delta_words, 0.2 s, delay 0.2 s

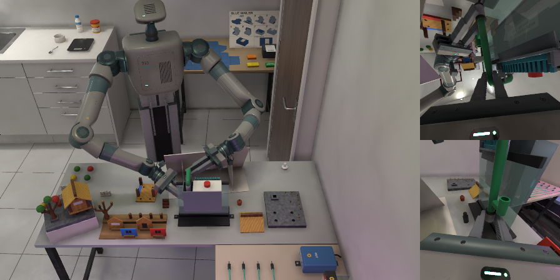R -131 1394 1268, 81 39 -45, -49 2 -87, 27. L -118 1218 1261, -83 27 -48, 50 2 -86, 18. Base. Camera 1491, -1 63 77, 100 2 0

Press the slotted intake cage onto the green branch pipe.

R right 5 up 2 near 2 tipnear 2 tipright 2 close 10 L left 1 down 7 away 2 tipaway 1 tipright 2 close 18 B500500500
